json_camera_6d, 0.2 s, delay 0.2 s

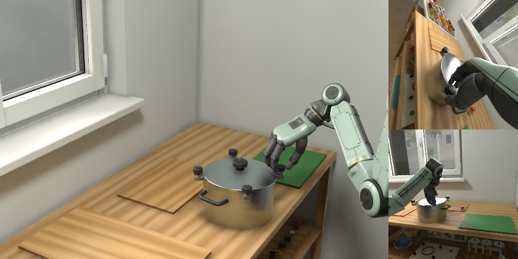R 269 110 1683, -19 84 50, -93 1 -36, 31, tips 19 31 148, 31 81 150, 8 81 150, -13 49 79. Base. Camera 1662, 2 -93 -37
{"arm": {"position": [0.269, 0.110, 1.683], "rotation": [0.310, 0.537, -0.785, -0.932, 0.007, -0.363], "gripper": 0.031, "thumb": [0.019, 0.031, 0.148], "index": [0.031, 0.081, 0.150], "middle": [0.008, 0.081, 0.150], "ring": [-0.013, 0.049, 0.079]}, "base": [0.000, 0.000, 0.000]}

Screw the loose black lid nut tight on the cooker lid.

{"arm": {"position": [0.269, 0.110, 1.683], "rotation": [0.199, 0.533, -0.822, -0.966, -0.034, -0.256], "gripper": 0.021, "thumb": [0.020, 0.037, 0.148], "index": [0.031, 0.077, 0.149], "middle": [0.008, 0.079, 0.149], "ring": [-0.013, 0.049, 0.079]}, "base": [0.000, 0.000, 0.000]}
